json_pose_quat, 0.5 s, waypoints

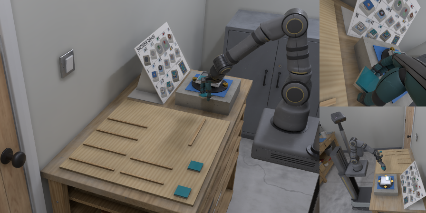R 426 -50 112, -2 5 -100, 63 -78 -5, 41, tips 13 12 104, 17 65 105, 3 65 105. Base. Camera 79 1462 947, 30 -81 -50, -93 -36 2
{"arm": {"position": [0.426, -0.050, 0.112], "rotation": [0.025, -0.943, -0.332, 0.003], "gripper": 0.041, "thumb": [0.013, 0.012, 0.104], "index": [0.017, 0.065, 0.105], "middle": [0.003, 0.065, 0.105]}, "base": [0.000, 0.000, 0.000]}

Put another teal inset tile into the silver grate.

{"arm": {"position": [0.430, -0.169, 0.150], "rotation": [0.060, -0.996, -0.063, 0.001], "gripper": 0.026, "thumb": [0.013, 0.017, 0.104], "index": [0.017, 0.060, 0.105], "middle": [0.003, 0.063, 0.105]}}
